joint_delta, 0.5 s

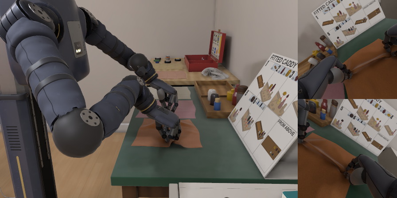R joints 42 41 -78 128 14 -82 84, 416 -85 764, 0 12 -99, 100 1 0, 0, tips 16 48 121, 16 70 124, 6 45 63, -10 43 56, -22 42 51. L joints 41 42 -72 132 16 -87 81, 415 93 797, 2 -12 -99, -100 -1 -2, 0, tips 13 -44 125, 22 -47 124, 6 -56 127, -10 -43 56, -22 -42 51. Torso joints 637. Base. Camera 416 -883 1150, -7 95 -29, 100 6 -3

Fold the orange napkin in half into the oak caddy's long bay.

R499500499498508500498500t502517492i503476493m500500501r499500500l501499501 Lt504475490i498509496m500514493r500500500l501501500 B500500500
